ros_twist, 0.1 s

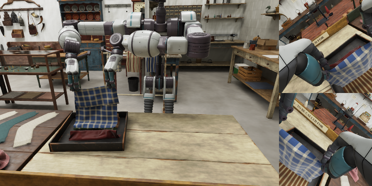R 543 -469 1048, 6 0 -100, 97 24 5, 0, tips 22 50 152, 30 68 154, 6 66 152. L 524 -263 1066, 0 0 -100, -100 3 0, 0, tips 22 -50 151, 30 -68 154, 6 -66 152. Base. Camera 1499 11 1402, -93 -11 -36, -11 99 -2

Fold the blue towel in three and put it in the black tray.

right_twist: {linear: {x: -0.059, y: -0.013, z: -0.055}, angular: {x: 0.00, y: 0.00, z: 0.00}}
right_gripper: {position: 0.000}
right_thumb: {thumb_x: 0.000, thumb_y: 0.000, thumb_z: 0.000}
right_index: {index_x: 0.000, index_y: 0.000, index_z: 0.000}
right_middle: {middle_x: 0.000, middle_y: 0.000, middle_z: 0.000}
left_twist: {linear: {x: -0.062, y: -0.003, z: -0.053}, angular: {x: 0.00, y: 0.00, z: 0.00}}
left_gripper: {position: 0.000}
left_thumb: {thumb_x: 0.000, thumb_y: 0.000, thumb_z: 0.000}
left_index: {index_x: 0.000, index_y: 0.000, index_z: 0.000}
left_middle: {middle_x: 0.000, middle_y: 0.000, middle_z: 0.000}
cmd_vel: {linear: {x: 0.000, y: 0.000}, angular: {z: 0.00}}
